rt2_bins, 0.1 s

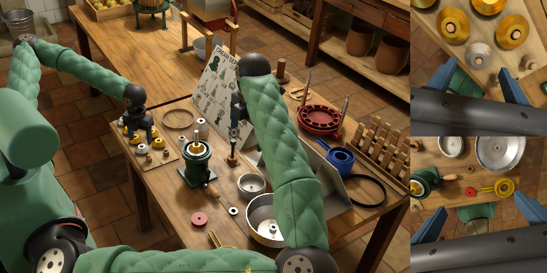R 634 -182 393, 0 0 -100, 0 -100 0, 110. L 511 319 75, 0 0 -100, 58 -81 0, 69. Base. Camera 68 -828 1112, 42 64 -65, 84 -55 0

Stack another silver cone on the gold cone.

0 128 128 128 128 128 128 0 128 128 120 128 128 128 95 128 128 128
